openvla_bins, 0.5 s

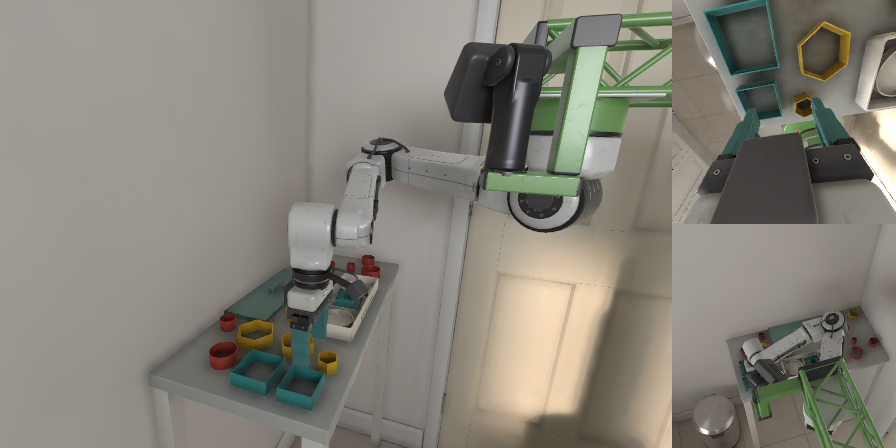R -46 219 596, -3 97 25, 31 -23 92, 76. Camera 434, 4 -97 -25

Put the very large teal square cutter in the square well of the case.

120 147 107 127 126 128 207
